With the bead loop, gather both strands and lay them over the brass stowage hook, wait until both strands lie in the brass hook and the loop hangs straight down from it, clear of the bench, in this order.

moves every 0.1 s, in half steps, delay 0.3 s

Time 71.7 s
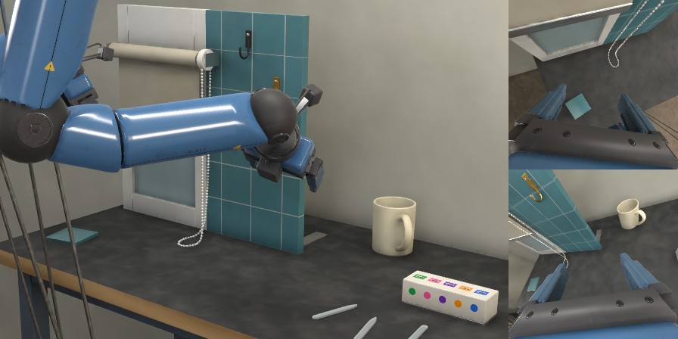C515 R515588581512554583590529468094e435552498 L428590646542590510541491409094e378554567

hold
R497502503498498496500
R493504507497494489500
R486510515492486479500
R480516522489480468500
R471522531484472455500
R465528538480466446500
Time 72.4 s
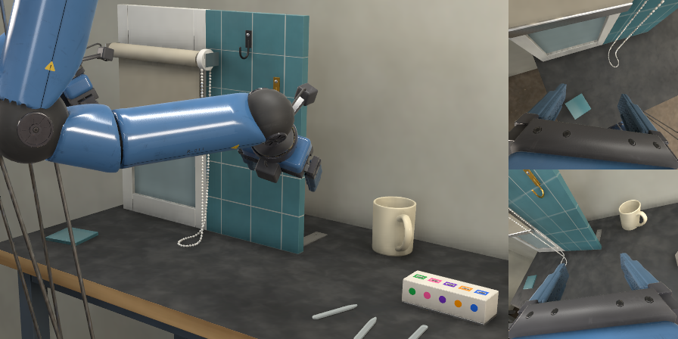C515 R512589583513556582595516474094e436552496 L428590646542590510541491409094e378554567

R462530541478462441500
R461528543478458441500
R462530544475458441500
R462530544474458443500
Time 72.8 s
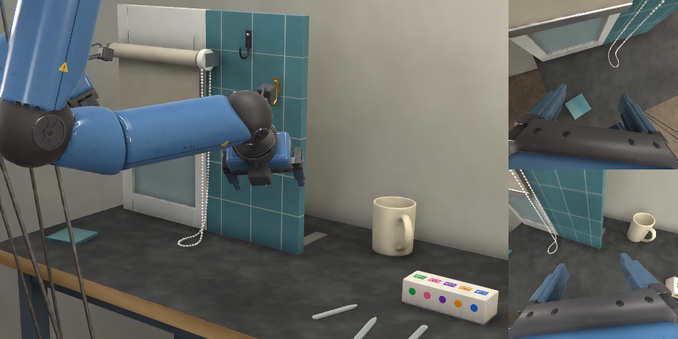C515 R506595590516562577598478497094e440551489 L428590646542590510541491409094e378554567

R461528543475456444500
R461530543474454446500
R462530544473452447500
R461530543471452449500
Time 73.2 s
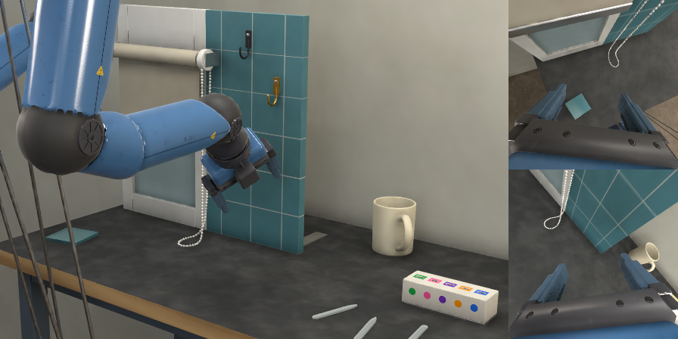C515 R497602600520567571573442534094e450553487 L428590646542590510541491409094e378554567

R461530543471452449500
R461530543470452450500
R462530541470450453500
R462528541469448454500
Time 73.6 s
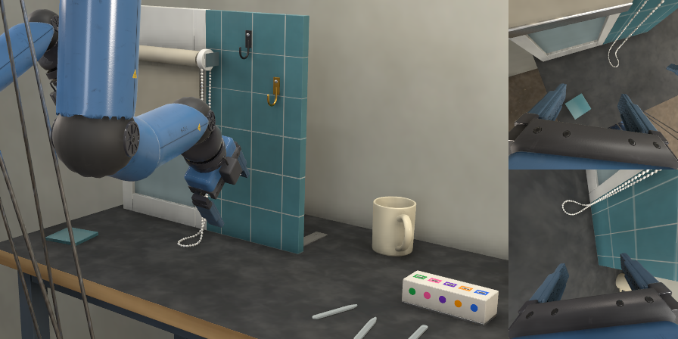C515 R488609610524573564526431568094e458555494 L428590646542590510541491409094e378554567

R461528543467448456500
R461530543467448456500
R465530544469450460500
R469530545470454464500
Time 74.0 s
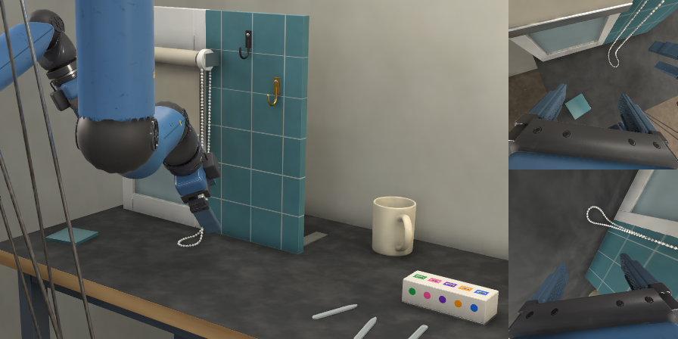C515 R478616620529578556467453582094e461556507 L428590646542590510541491409094e378554567

R479530546473460470500
R489530547478468477500
R499530551484474482500
R506532552490480488500
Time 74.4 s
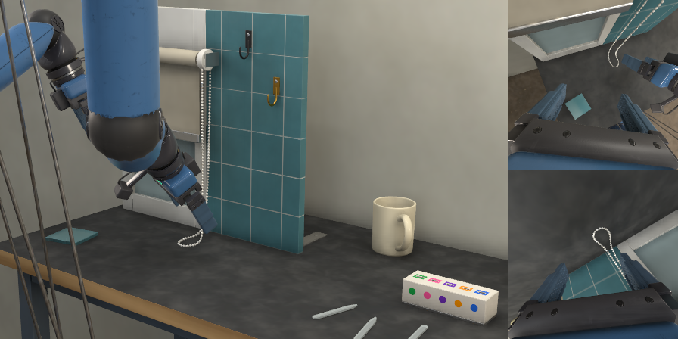C515 R473623631533581549432484572094e460556523 L428590646542590510541491409094e378554567

R510528548491486492500
R510524542493490493500
R507518531494492495500
R505512518497494497500
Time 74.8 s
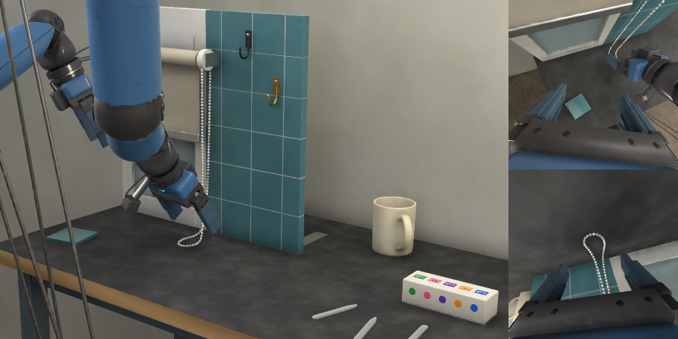C515 R474629640534582547422496563094e459552539 L428590646542590510541491409094e378554567

R503504508
R500500503
R499500499500500500500
hold
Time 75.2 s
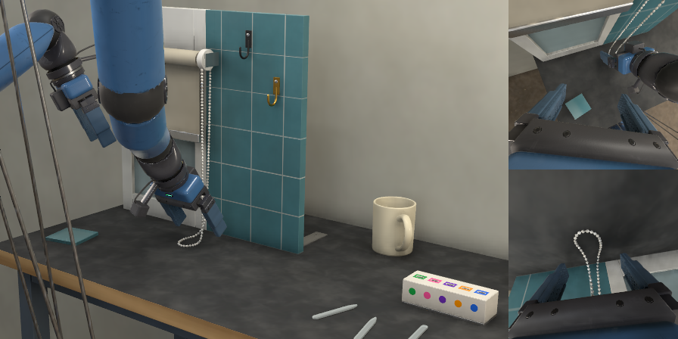C515 R475632646534582546419500559094e459549547 L428590646542590510541491409094e378554567

R500500500500500500460
R503500503500500500460
R509500508500500500460
R513502515
R519504521
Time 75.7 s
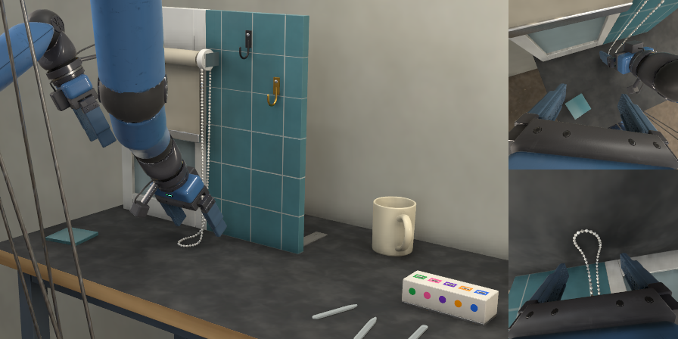C515 R475632645534582546419500559094e459549547 L428590646542590510541491409094e378554567

R518502522500500500460
R513502515499500499460
R509502508499500499460
R503500503500500500462
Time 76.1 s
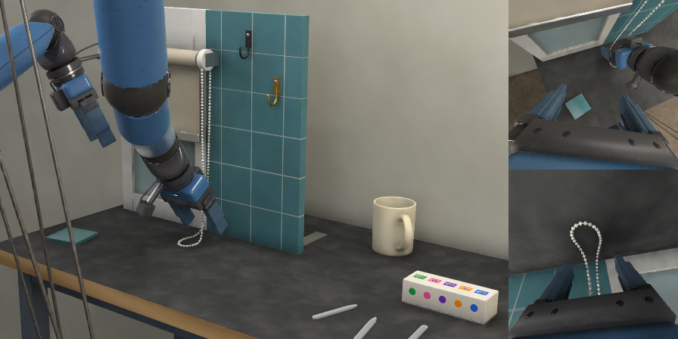C515 R478633650534582546419500559052e460546553 L428590646542590510541491409094e378554567

hold
hold
hold
hold
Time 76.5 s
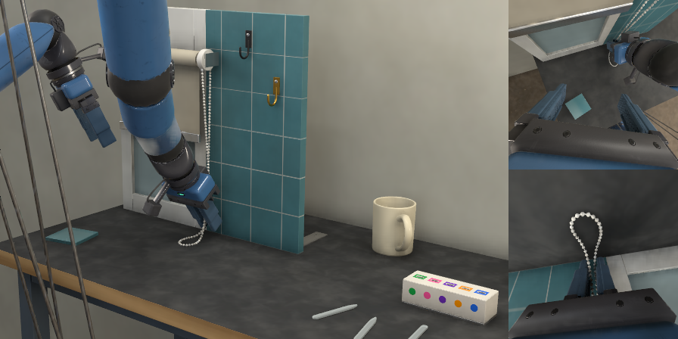C515 R480633651534582546419501559008e461545555 L428590646542590510541491409094e378554567

hold
hold
R505496491
R512490478
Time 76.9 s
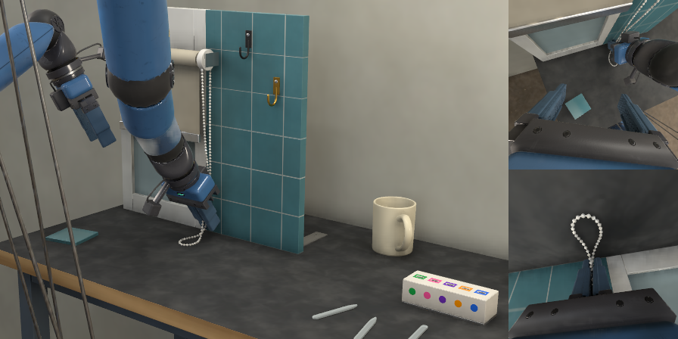C515 R480633651534582546419501559007e461545555 L428590646542590510541491409094e378554567

R521482460
R529472445501500501500
R539464435
R547456429
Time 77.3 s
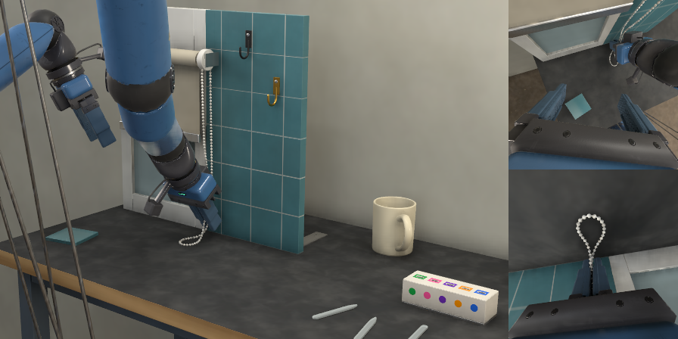C515 R481632648534582546419501559007e462549547 L428590647542590510541491409094e378554567

R551450430
R554446436
R557440441
R556436446
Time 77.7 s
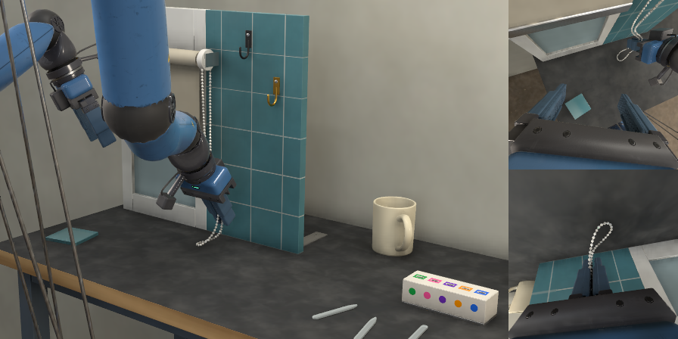C515 R492622631533582547419499559007e463555527 L428590646542590510541491409094e378554567

R555432450
R555428455
R551422460
R547418464
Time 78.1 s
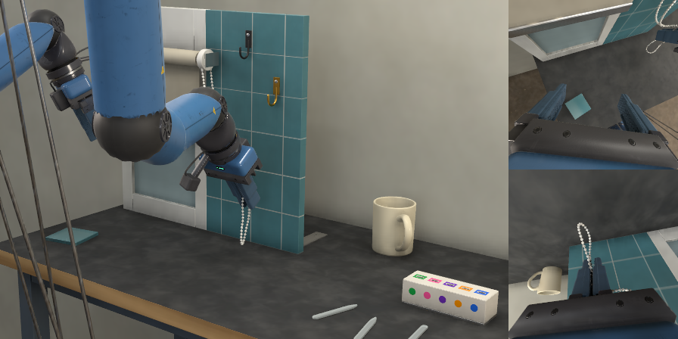C515 R502610620533582547419499559007e463556515 L428590646542590510541491409094e378554567

R541414470
R537410475
R532406480
R526406486
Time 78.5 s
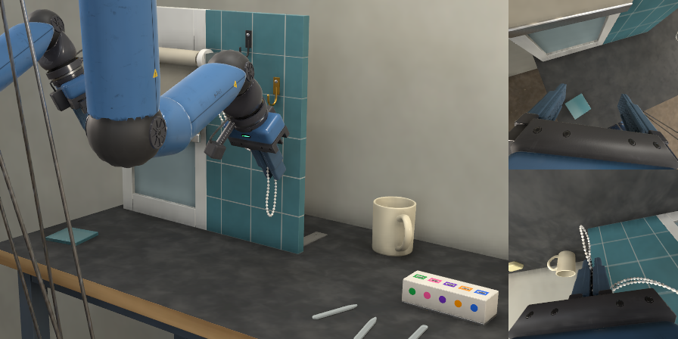C515 R513592612533582547419499559007e462557512 L428590646542590510541491409094e378554567

R520404494
R516402501
R510410504
R506424505
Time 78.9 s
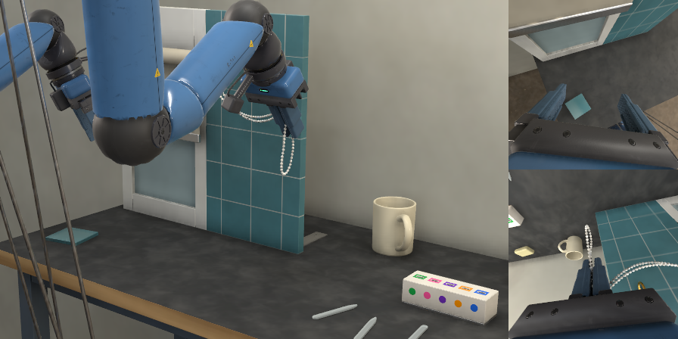C515 R519572608534582547419499559007e465556517 L428590646542590510541491409094e378554567

R504444504
R503464503
R501484501
hold
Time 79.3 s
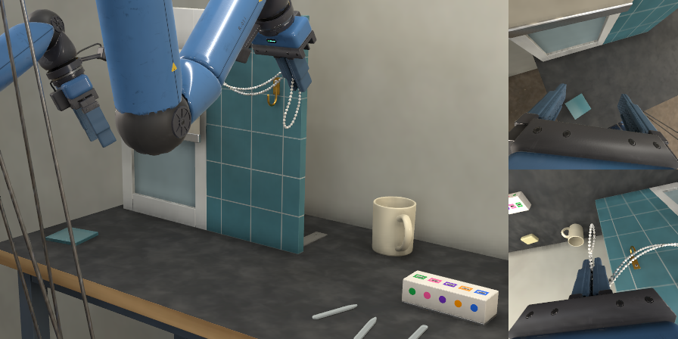C515 R521552608534582546419500559007e471555527 L428590646542590510541491409094e378554567

hold
hold
hold
hold
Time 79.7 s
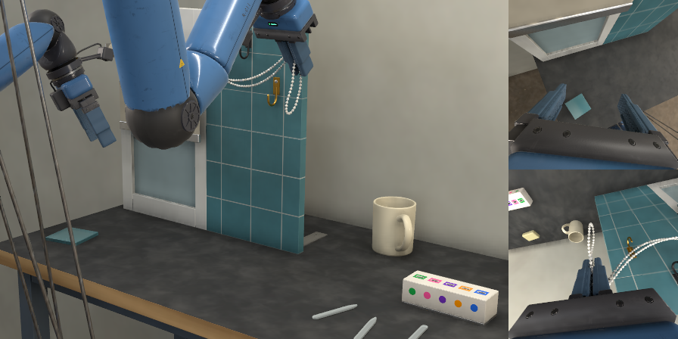C515 R521550608534582546419500559007e472554528 L428590646542590510541491409094e378554567

hold
hold
hold
hold
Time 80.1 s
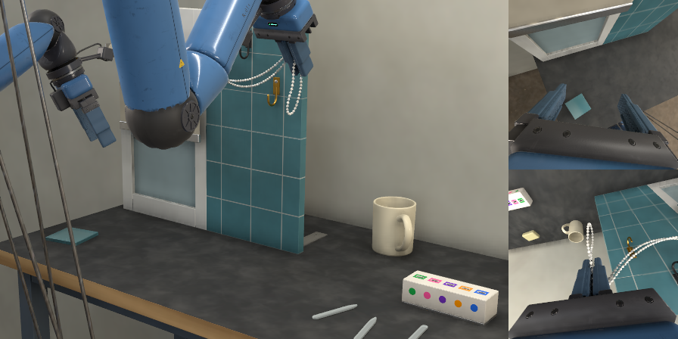C515 R521550608534582546419500559007e472554528 L428590646542590510541491409094e378554567

hold
hold
hold
hold
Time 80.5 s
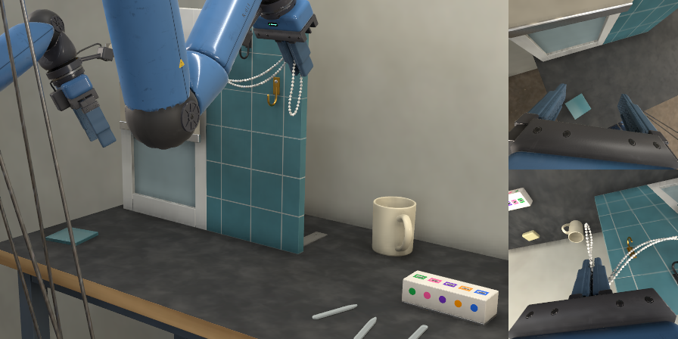C515 R521550608534582546419500559007e472554528 L428590646542590510541491409094e378554567

hold
hold
hold
hold
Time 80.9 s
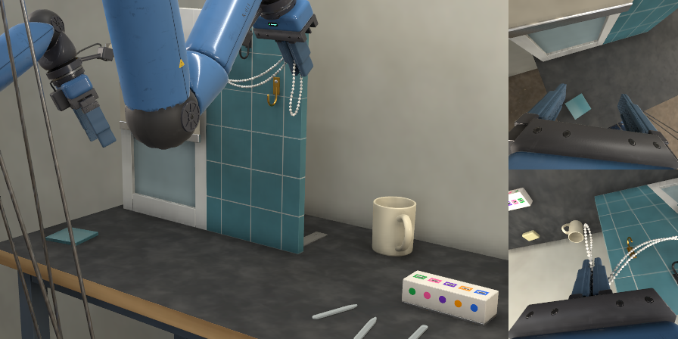C515 R521551608534582546419500559007e472554528 L428590646542590510541491409094e378554567

hold
hold
hold
hold
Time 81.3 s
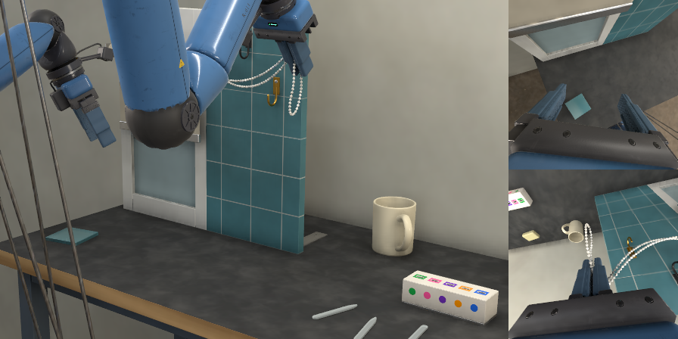C515 R521550608534582546419500559007e472554528 L428590646542590510541491409094e378554567

hold
hold
hold
hold
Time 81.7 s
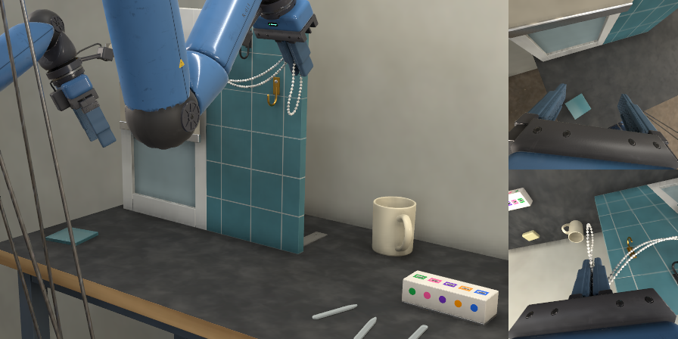C515 R521550608534582546419500559007e472554528 L428590646542590510541491409094e378554567

hold
hold
hold
hold
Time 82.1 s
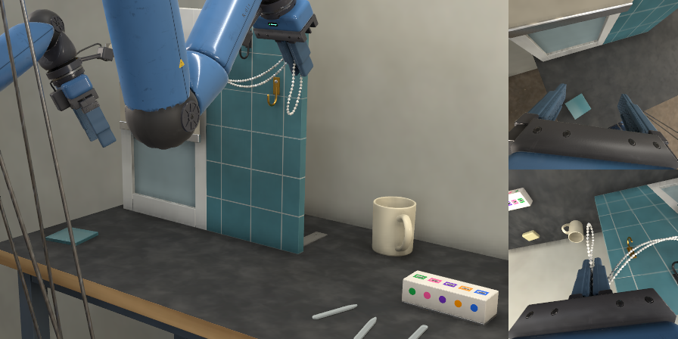C515 R521550608534582546419500559007e472554528 L428590646542590510541491409094e378554567

hold
hold
hold
hold
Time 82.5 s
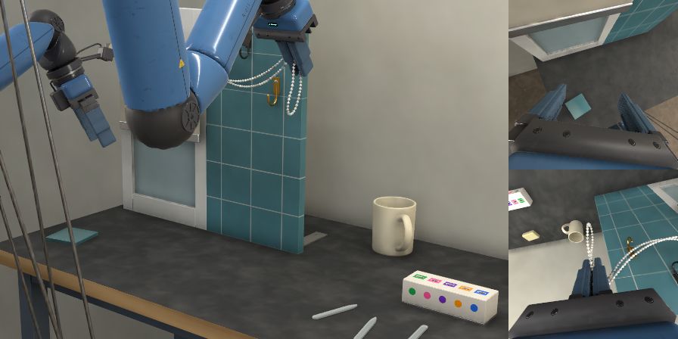C515 R521550608534582546419500559007e472554528 L428590646542590510541491409094e378554567

hold
hold
hold
hold
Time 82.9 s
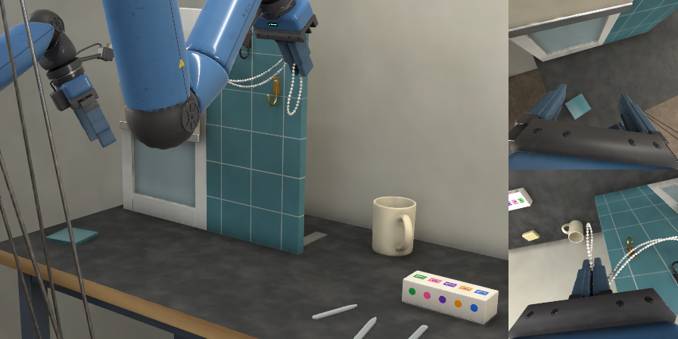C515 R521550608534582546419500559007e472554528 L428590646542590510541491409094e378554567

hold
hold
hold
hold
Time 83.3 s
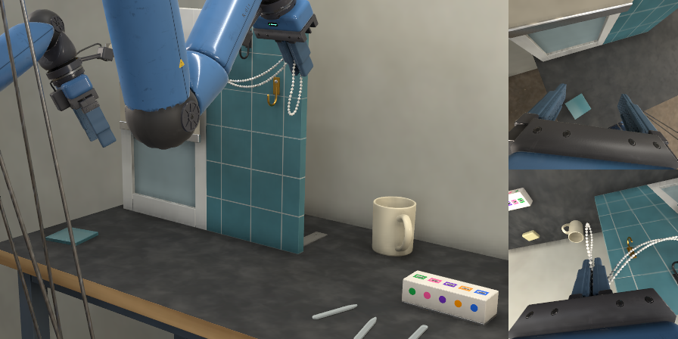C515 R521550608534582546419500559007e472554528 L428590646542590510541491409094e378554567

hold
hold
R507500510
R516502521
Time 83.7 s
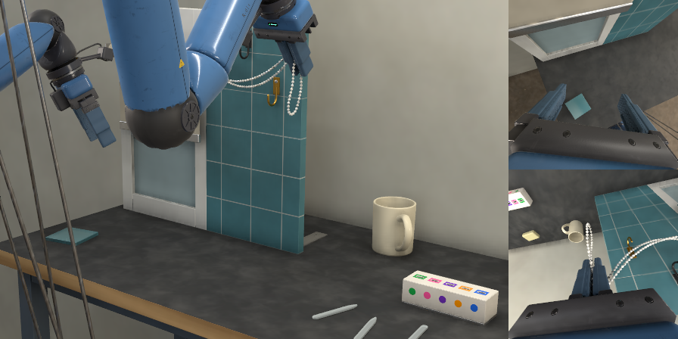C515 R521550608534582546419500559007e472554528 L428590646542590510541491409094e378554567

R528506534
R536510544
R536514544
R528522534
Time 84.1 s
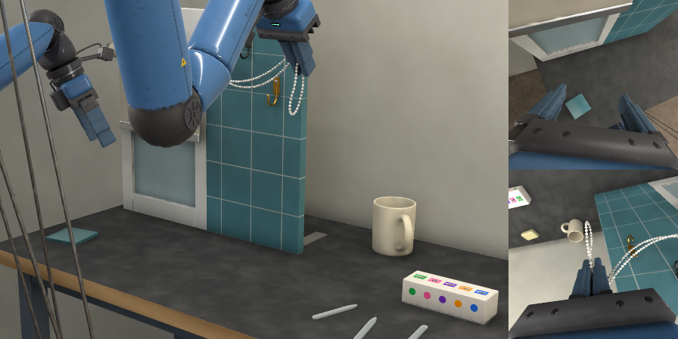C515 R525551613534582546419500559007e474553532 L428590646542590510541491409094e378554567

R516538521
R506552508
R501562501
R500568497
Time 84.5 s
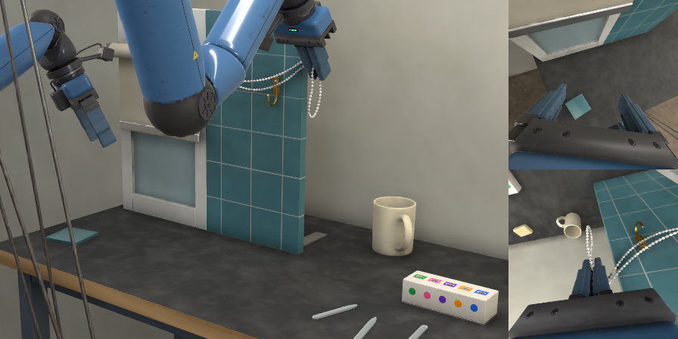C515 R531556620533582546419500559007e477552536 L428590647542590510541491409094e378554567

R500568497
R496566496
R484560488
R472554483
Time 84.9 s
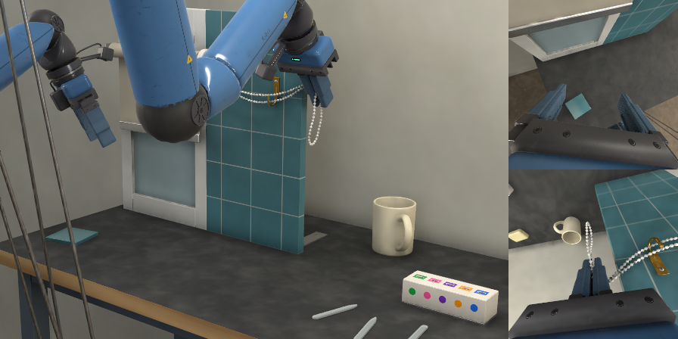C515 R531570621534582546419500559007e473554530 L428590646542590510541491409094e378554567

R463548482
R458546486
R459550500
R462552514
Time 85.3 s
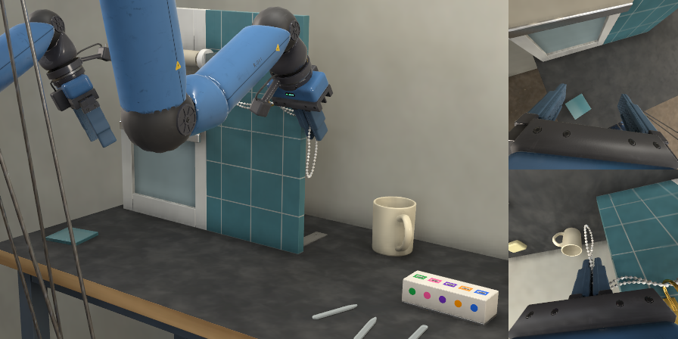C515 R526584618534582546419500559007e468555523 L428590646542590510541491409094e378554567

R464550524
R466544525
R467536527
R470528527
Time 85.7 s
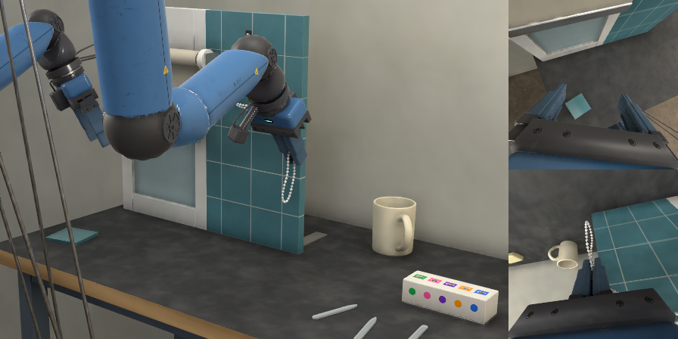C515 R518594619534582546419500559007e466556520 L428590646542590510541491409094e378554567

R475520521
R482512513
R492506506
R499502501
